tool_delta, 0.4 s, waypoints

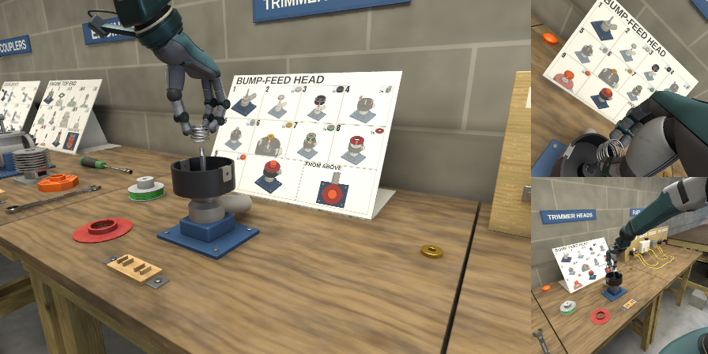R -109 72 546, 0 100 1, 69 0 73, 24, tips 15 26 124, 21 64 125, 4 65 126. Base. Camera 263, -1 29 96, 100 2 0

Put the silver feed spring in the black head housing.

R494497501501500501485t501511498i500493498m500496499 B500500500
